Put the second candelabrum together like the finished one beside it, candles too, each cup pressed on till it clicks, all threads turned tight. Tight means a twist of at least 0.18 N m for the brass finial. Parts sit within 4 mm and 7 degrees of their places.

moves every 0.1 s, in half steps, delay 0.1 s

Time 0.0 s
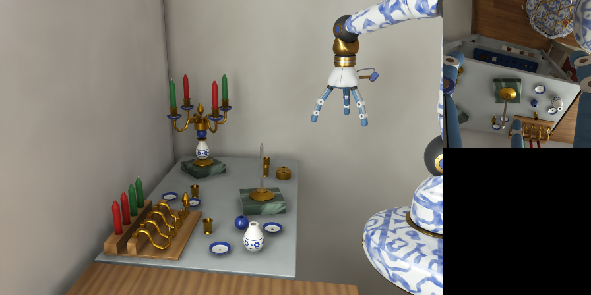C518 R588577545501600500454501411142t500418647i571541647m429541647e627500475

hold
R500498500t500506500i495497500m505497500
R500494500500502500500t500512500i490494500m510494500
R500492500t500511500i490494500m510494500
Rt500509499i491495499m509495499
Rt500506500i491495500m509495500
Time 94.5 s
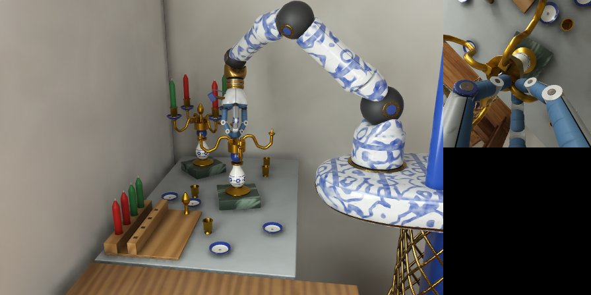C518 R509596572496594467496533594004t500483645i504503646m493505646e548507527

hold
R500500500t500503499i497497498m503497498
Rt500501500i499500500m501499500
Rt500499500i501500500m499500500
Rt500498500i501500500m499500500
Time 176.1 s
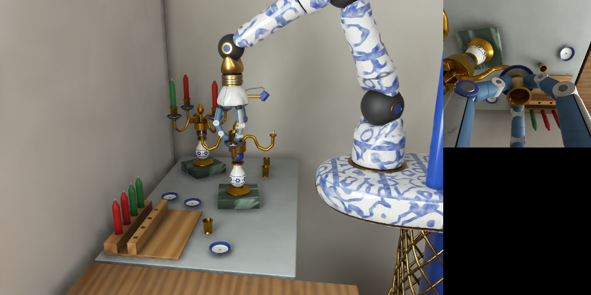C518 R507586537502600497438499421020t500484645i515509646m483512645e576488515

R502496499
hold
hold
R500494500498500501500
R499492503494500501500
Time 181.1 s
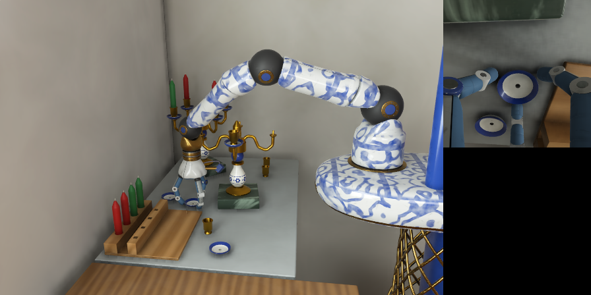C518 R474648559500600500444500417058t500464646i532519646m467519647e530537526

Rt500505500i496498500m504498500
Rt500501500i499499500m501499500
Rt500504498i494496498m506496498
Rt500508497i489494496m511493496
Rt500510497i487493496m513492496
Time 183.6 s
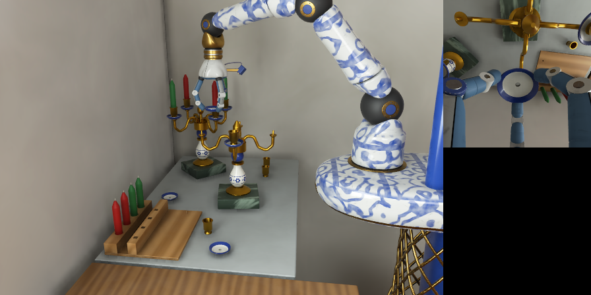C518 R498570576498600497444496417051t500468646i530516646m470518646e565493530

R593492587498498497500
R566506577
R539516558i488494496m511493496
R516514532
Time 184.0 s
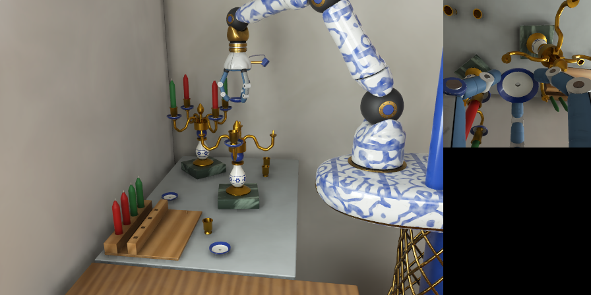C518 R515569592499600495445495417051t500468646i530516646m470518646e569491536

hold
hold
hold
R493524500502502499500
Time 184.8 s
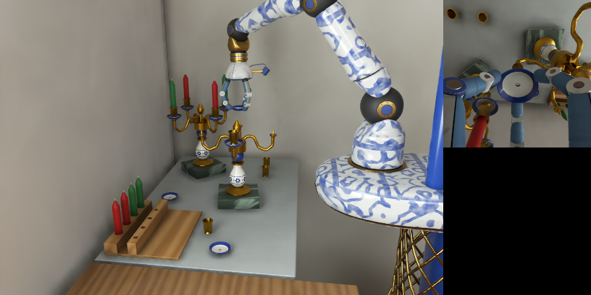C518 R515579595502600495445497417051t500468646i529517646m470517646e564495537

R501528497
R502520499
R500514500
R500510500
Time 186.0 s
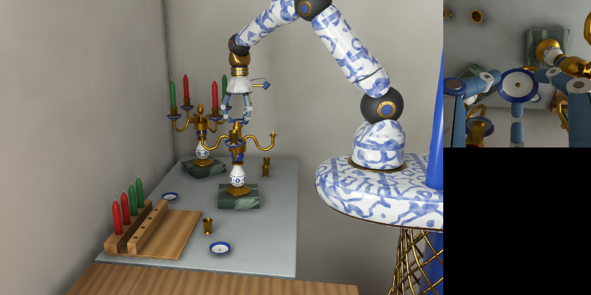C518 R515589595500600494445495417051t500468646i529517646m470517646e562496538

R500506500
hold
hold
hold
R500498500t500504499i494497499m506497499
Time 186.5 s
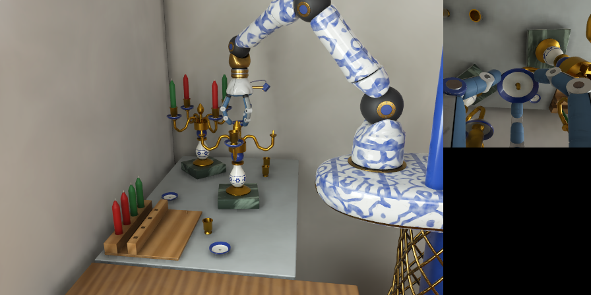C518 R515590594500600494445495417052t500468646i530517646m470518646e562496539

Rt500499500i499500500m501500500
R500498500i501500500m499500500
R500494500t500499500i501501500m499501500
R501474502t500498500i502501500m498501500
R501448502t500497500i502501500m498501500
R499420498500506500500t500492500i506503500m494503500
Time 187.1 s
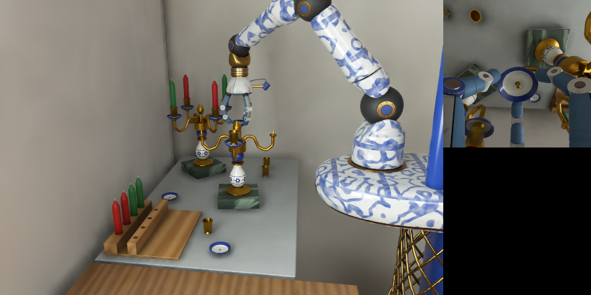C518 R515586595500600494445495417056t500465646i531518647m468519646e564495538

R494404490502514499500t500493500m496502500
R481392479501526497500m497502500e515488478
R467394468501534497500t500498500e500496477
R448422459501536497500t500499500i501501500
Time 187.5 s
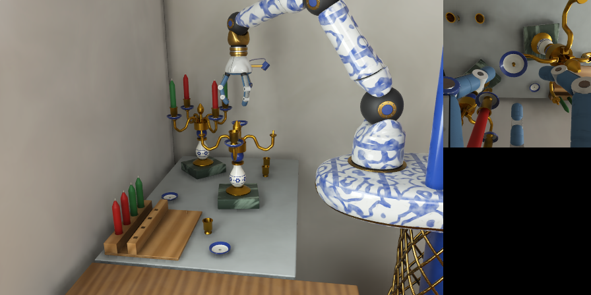C518 R513566592499600495434496425068t500458646i536521646m464521646e567492534

R429458454501534497500
R413506454501536497500
R402542460502538499500
R403570469502540499500
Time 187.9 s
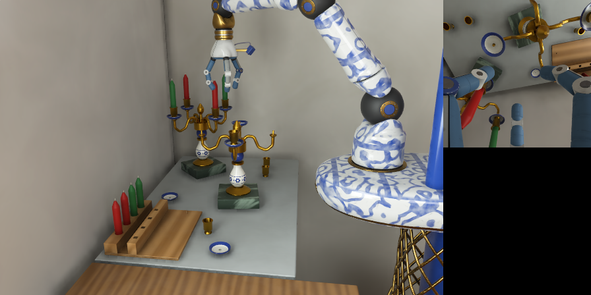C518 R497560583500600497417499444069t500458646i537521646m463521646e557499532

R409586479503540501500
R417596488503540501500m499500500
R424600493503538501500
R429606497503530501500e440580507
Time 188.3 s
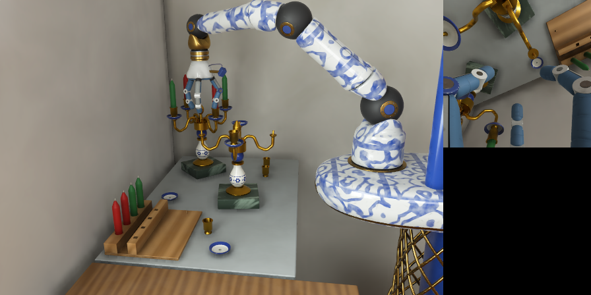C518 R479578579501600499405501470069t500458646i537521646m463521646e543513532

R431610501501522502500e444586514
R434612506e451590524
R442612511499504503500e458594531
R448616514
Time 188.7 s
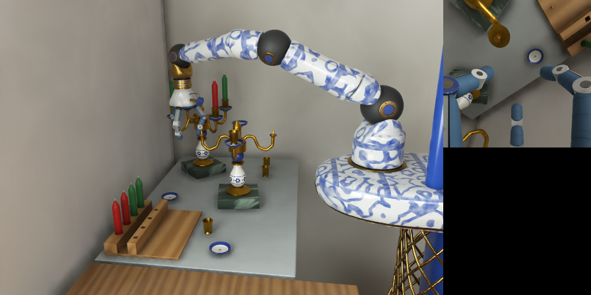C518 R465600579501600500402501483069t500458646i537521646m463521646e532532537

R455618515
R468620516
R481618516
R494598510
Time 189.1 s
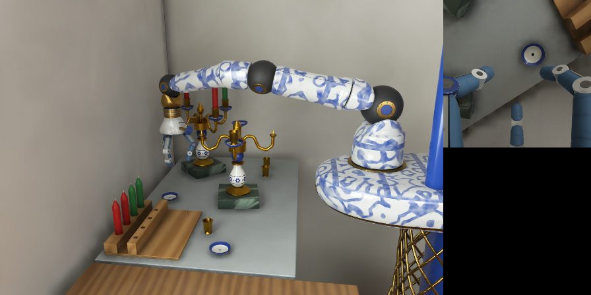C518 R457624582501600500401501483069t500458646i537521646m463521646e528552545

R505570504501500502500
R507536500
hold
R500500500
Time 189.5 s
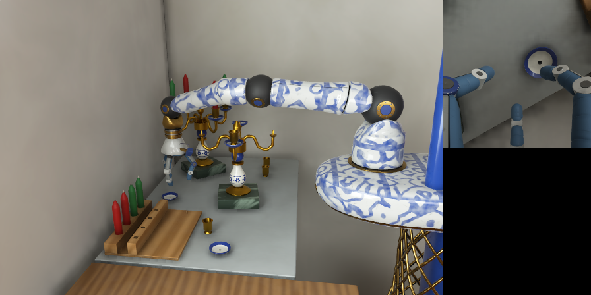C518 R458637582500600500401500483069t500458646i537521646m463521646e527556545

hold
R500504500
R500524496
R499544491501498502500
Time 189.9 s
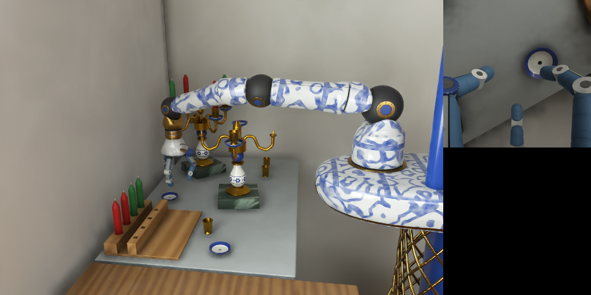C518 R458638582500600500401500483069t500458646i537521646m463521646e527557545

R499544491
R501532495
R506520494
R509514488
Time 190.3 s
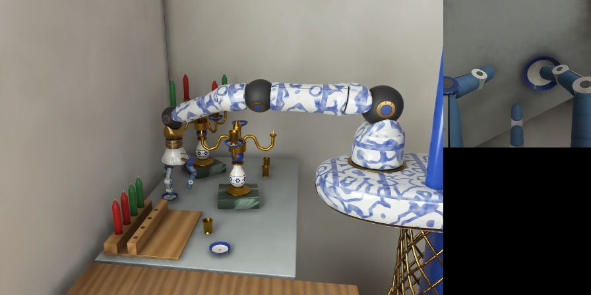C518 R458646581500600500402500482069t500458646i537521646m463521646e527559543

R517506478
R523500472
R520484479
R508472486499504498500
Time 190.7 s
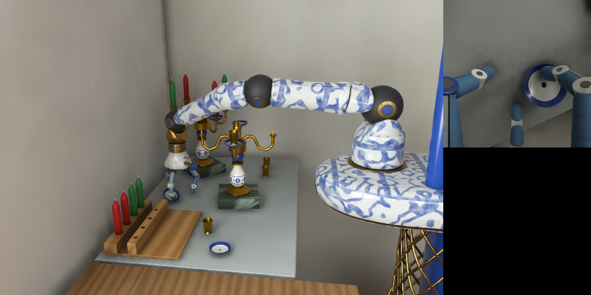C518 R461647576499600500402499482069t500458646i537522646m463521646e527552537

R488462488499516498500
R472460484499530498500
R469468474500538500500
R475480468500536500500
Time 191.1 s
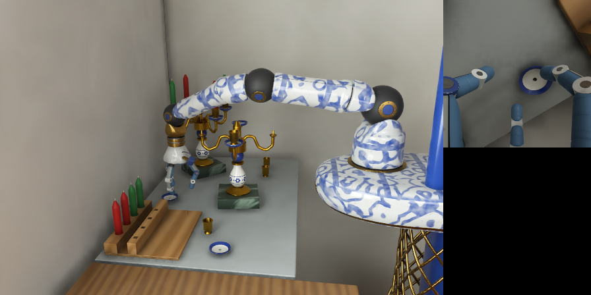C518 R458639573500600500400500497069t500458646i537522646m463521646e527551536

R484490477500524500500
hold
hold
hold
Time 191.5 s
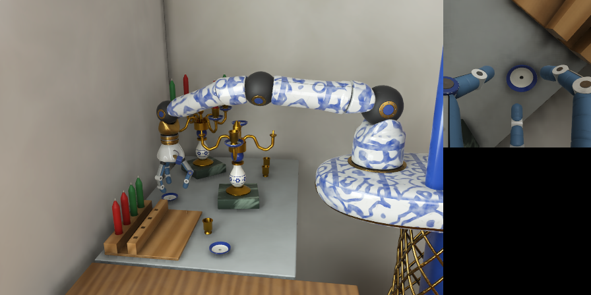C518 R455637569500600500401500511069t500458646i537522646m463521646e526552535

R502488524500482500500e501504513
R504480546500464500500
R511492558500458500500
R514508552500464500500
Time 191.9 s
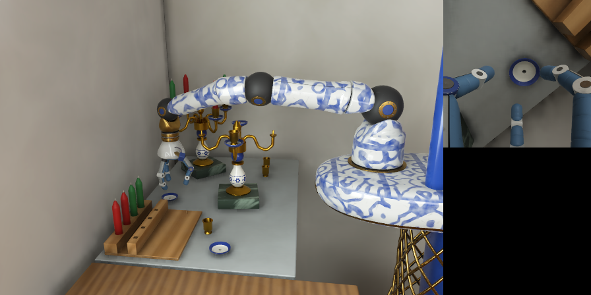C518 R456635575500600500400500495069t500458646i537522646m463521646e527553540

R511510531500478500500
R504504511
hold
hold
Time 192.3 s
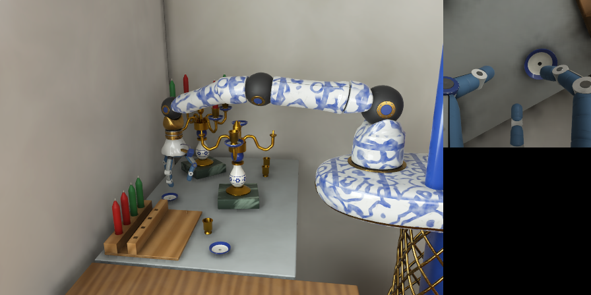C518 R458637581500600500402500481069t500458646i537522646m463521646e527554543

R502524499
R501546497
R501548497
R502532499500498500500
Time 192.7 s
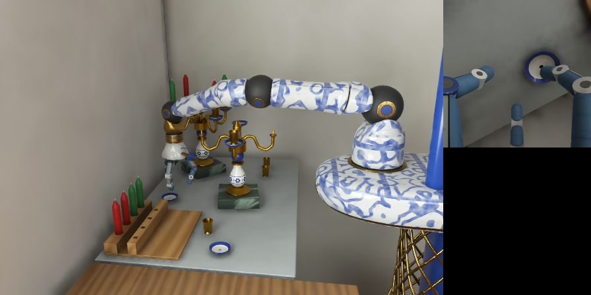C518 R458643581500600500402500482069t500458646i537522646m463521646e527558543

R508520498
R518514494
R528506488
R536500486
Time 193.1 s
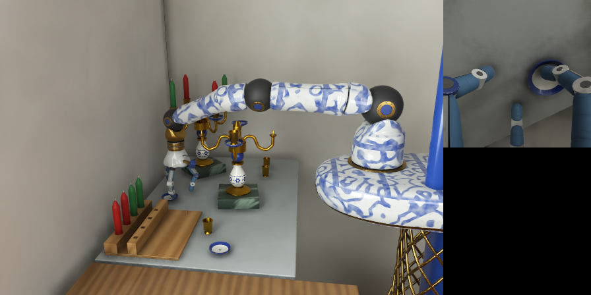C518 R461647580500600500402500481069t500458646i537522646m463521646e527555540

R528486488
R512470493502502499500
R487460489502510499500e502490483
R466458478500518500500
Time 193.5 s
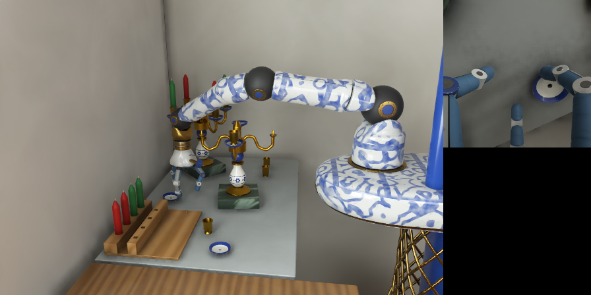C518 R465643578500600500402500482069t500458646i537522646m463521646e527548536

R462470462499520498500
R470482457499518498500
R485492470500512500500
hold
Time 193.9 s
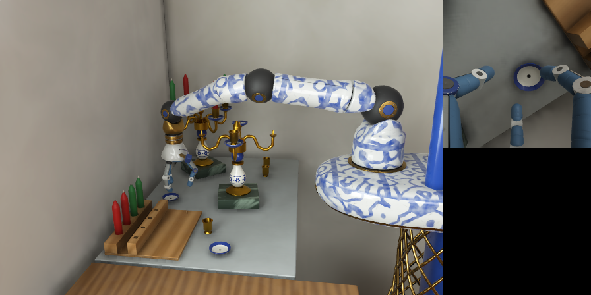C518 R458638570500600500400500495069t500458646i537522646m463521646e526551533

hold
hold
R485498506500484500500
R473498509500470500500
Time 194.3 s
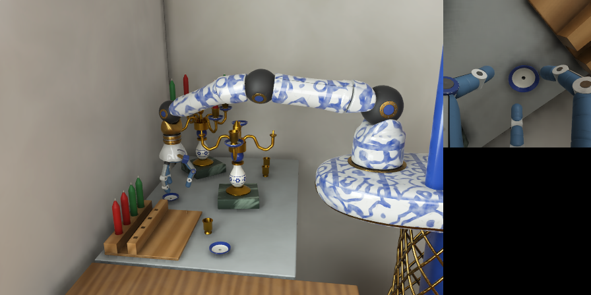C518 R457637570500600500400500495069t500458646i537522646m463521646e526552535

R479500508500476500500
hold
hold
hold
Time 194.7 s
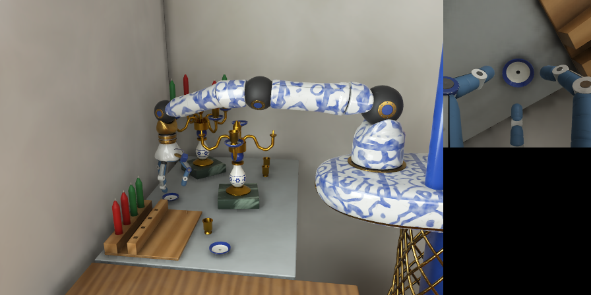C518 R454637571500600501402500482069t500458646i537522646m463521646e526556538

R497528499498498501500
R499556498
R499560498
R499542498
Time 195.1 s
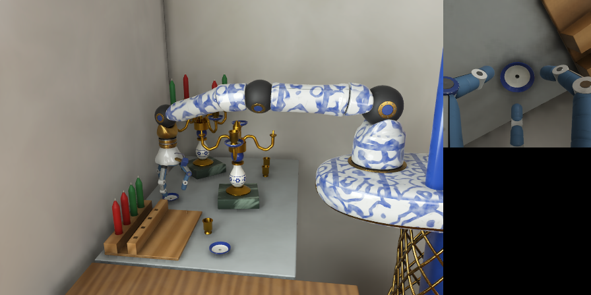C518 R454645571500600500402500481069t500458646i537522646m463521646e526562540

R500522500
hold
hold
hold
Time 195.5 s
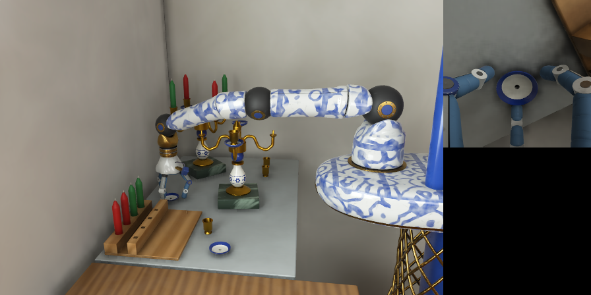C518 R454649571500600500402500481069t500458646i537522646m463521646e526564540

R500498500t500505500i496497500m504498500
R500496500500498500500
Ri496497500
Rt500505500i496498500m504498500
Ri496498500m504498500
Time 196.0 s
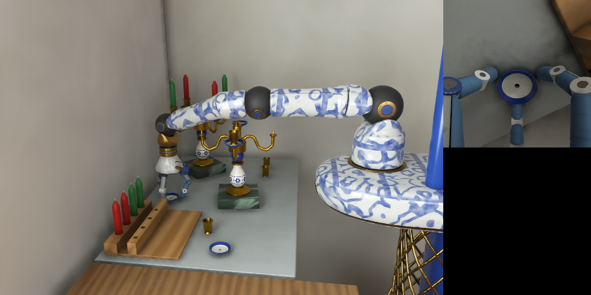C518 R453648571500600500402500480060t500462646i533519647m466519646e526563540

Rt500504500i496498500m504498500
Rt500504500i496498500m504498500
Rt500501500i499500500m501500500
Rt500504499i495497499m505497499
Rt500507498i490494497m510494497
Rt500510497i487492495m513492496
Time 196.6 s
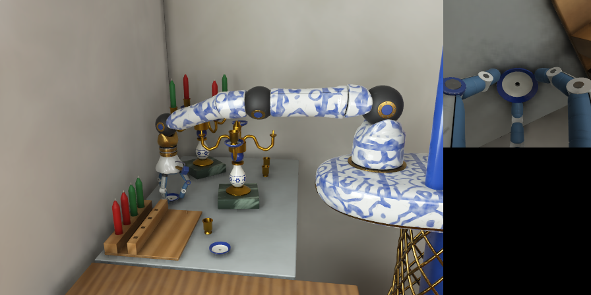C518 R453648571500600500402500480053t500466646i530517647m470518647e526563540

R500494500
R502476499500502500500
R502452499500506500500
R506418499499520498500i489494496
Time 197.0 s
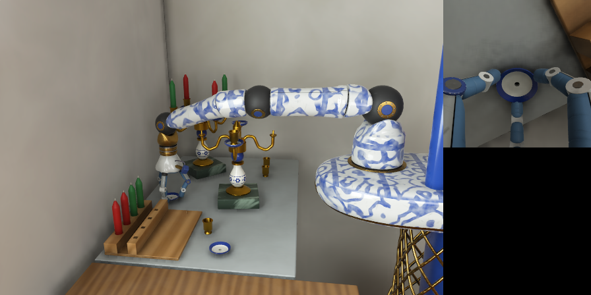C518 R454645571500600500402500481051t500467646i529516646m470517646e526559539

R509394499498536497500
R516378500500548496500e508430479
R521376500501554495500
R527376498501554495500
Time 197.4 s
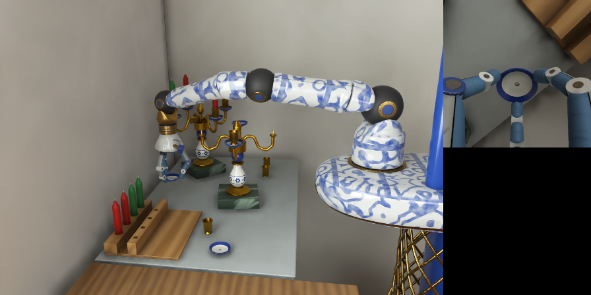C518 R456623571501600499400501508051t500467646i529516646m470517646e528545535

R532376500500554496500
R538378498500548496500
R545378497501538497500
R551382496501522497500
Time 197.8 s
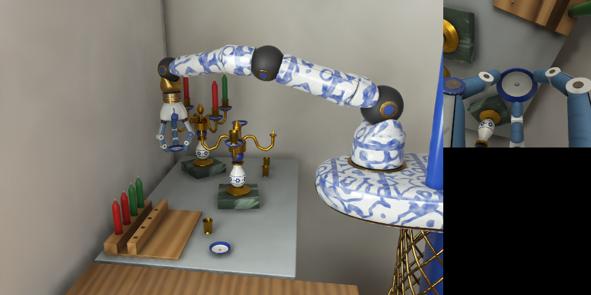C518 R463597570503600499410503543051t500467646i529516646m470517646e533528531

R556386497e538430473
R563398498
R567414496
R558448496
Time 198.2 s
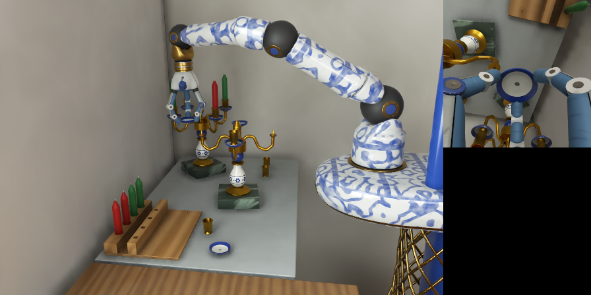C518 R475575570503600499413503549051t500467646i529516646m470517646e543513525

R543480498
R523500500
hold
hold
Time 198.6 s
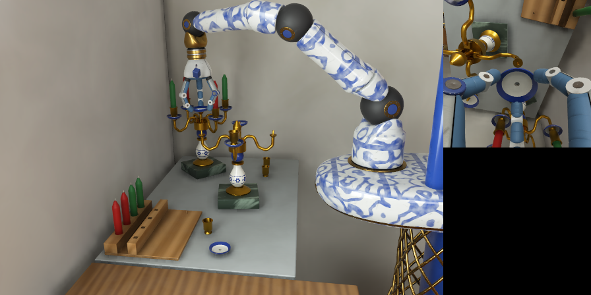C518 R483571569503600499413503549051t500467646i529516646m470517646e547508522

hold
R495522499502500496500
R493544495
R493554495
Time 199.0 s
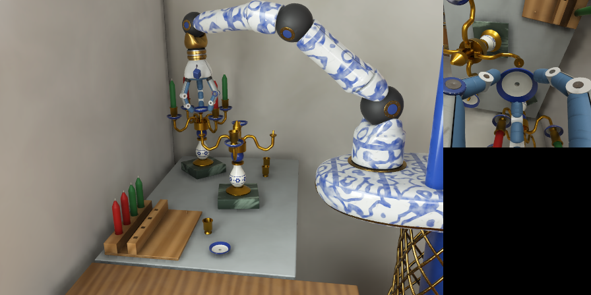C518 R482574569505600500413504549051t500467646i529516646m470517646e545510522

R499550498
R503540501
R502528499
R502518499
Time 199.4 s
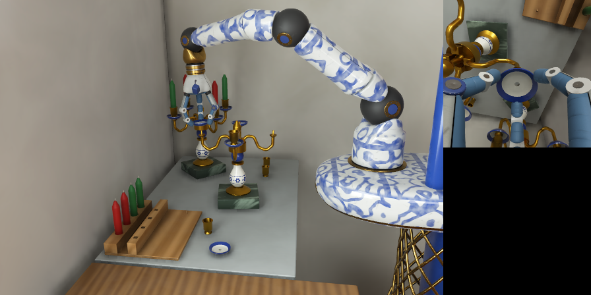C518 R482583569505600500413505549051t500467646i529516646m470517646e544512521

R502512499
R500510500
R500510500
hold
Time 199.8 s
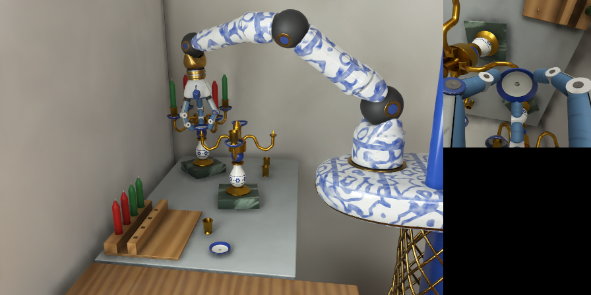C518 R482586569505600500413504549051t500467646i529516646m470517646e544512521

hold
hold
R501506502
R501514502502500499500e495510491
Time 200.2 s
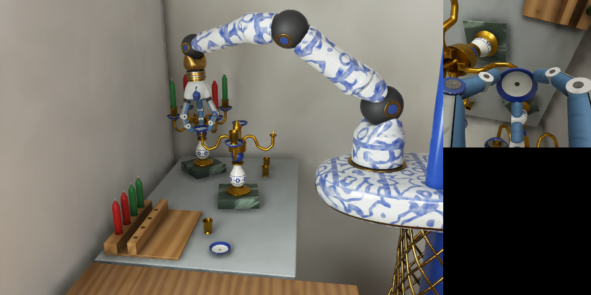C518 R482587569505600500413504549051t500467646i529516646m470517646e544512521

R501516502
R500512500
hold
hold
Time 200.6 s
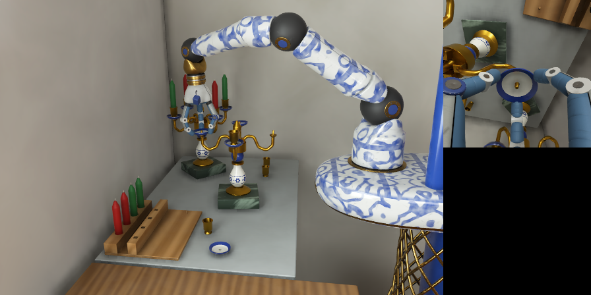C518 R482590569506600501413504549051t500467646i529516646m470517646e543514520

hold
Rt500505499i494497499m506496498
R500498500t500501500i500500501m501500500
Rt500499500i501500500m499500500
R500494500t500498500i501501500m499501500
R500474500t500498500i501501499m498501500
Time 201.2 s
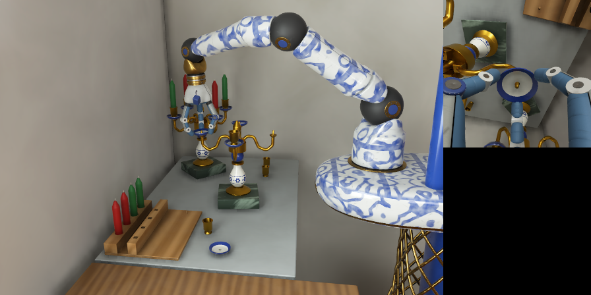C518 R482589569506600501413504549054t500465647i530517647m469518647e543514520

R498454497t500497500i502501500m498501500
R490452476500496500500t500493500i506503500m494503500
R481468451500490500500i506503500m495503500
R475496417498476501500
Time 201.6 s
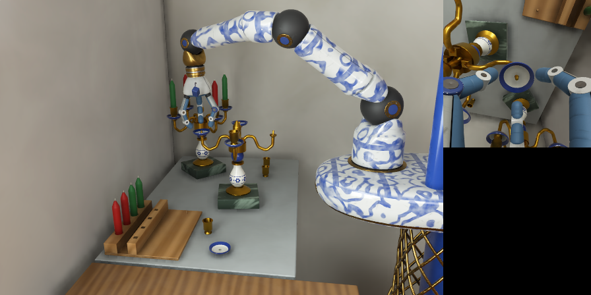C518 R481581566506600501412504547063t500460647i534519647m466520647e544511519

R478522395497464502500t500498500i502502500
R486542385497454502500i501501500e513498444
R495556387498450501500e514500441
R501568391498448501500e515500447
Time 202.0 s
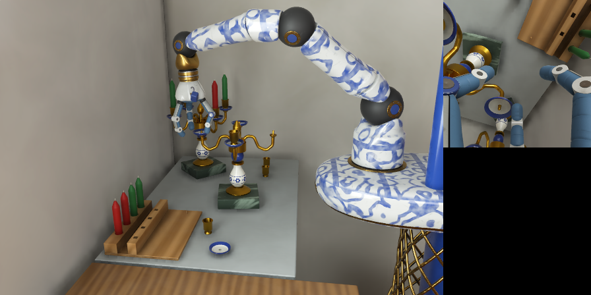C518 R476587544504600501402504522069t500457647i537521646m463521646e547511508

R507572394497448502500e517500453
R515574399497448502500
R520576403498448504500
R526580406499448503500
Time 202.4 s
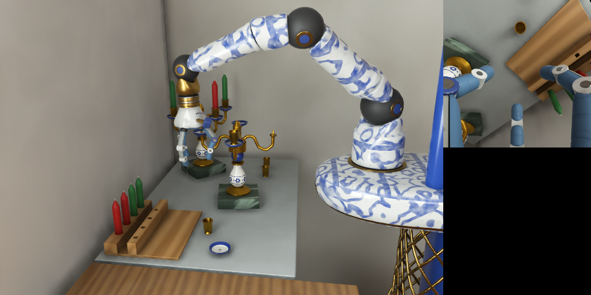C518 R478602522503600501401503484069t500457647i537521646m463521646e550511499

R530580408499450503500
R535582410498450501500
R539582412498450501500e509514464
R545582418499454503500e508516463
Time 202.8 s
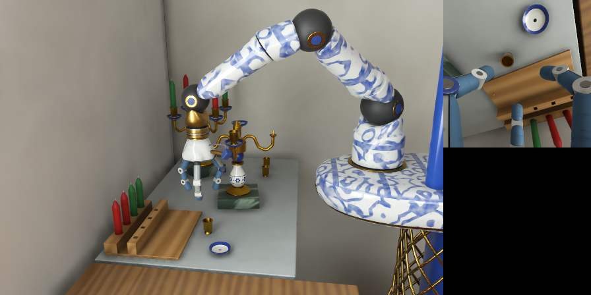C518 R485620503502600501414502449069t500457647i537521646m463521646e552514491

R549580425499460503500e508516465
R543566443498474501500e504516475
R532550463498488501500
R518526483
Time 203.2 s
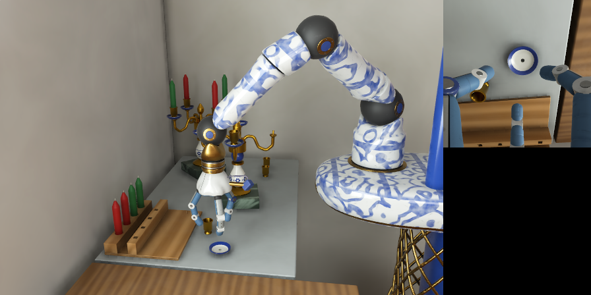C518 R493635489500600500429500429069t500457647i537521646m463521646e553517485

R506508494
hold
hold
R502528499
